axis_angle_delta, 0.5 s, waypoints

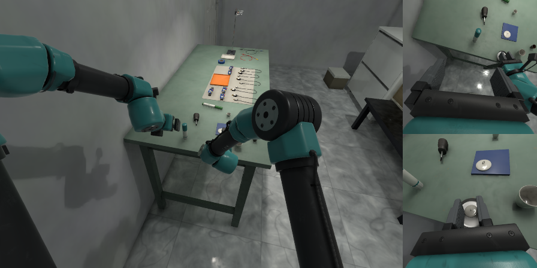R 715 23 829, 87 21 -45, 23 -97 1, 27. L 590 225 1043, 68 1 -73, 1 -100 -1, 94. Camera 53 11 1508, 73 10 -67, 14 -99 0

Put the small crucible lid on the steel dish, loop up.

right position: 0.1 0.0 -0.3; rotation: 0.54 -0.74 -0.41 0.6; gripper: 2.6
left position: 0.0 0.0 0.0
